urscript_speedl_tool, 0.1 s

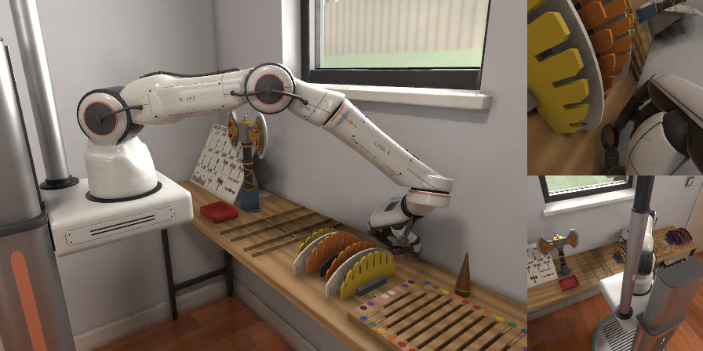R 358 523 967, 40 87 31, -62 0 79, 18, tips 24 39 154, 24 94 157, 9 63 93, -14 59 83, -31 58 75. Base. Camera 555, -1 29 96, 100 4 0

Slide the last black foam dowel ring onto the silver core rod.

speedl(in_tool([0.000, 0.000, 0.000, 0.00, 0.00, 0.00]), a=5)
rq_move(250)
set_thumb([0.000, 0.000, 0.000])
set_index([0.000, 0.000, 0.000])
set_middle([0.000, 0.006, 0.011])
set_ring([0.000, 0.000, 0.000])
set_little([0.000, 0.000, 0.000])
set_base([0.000, 0.000, 0.00])
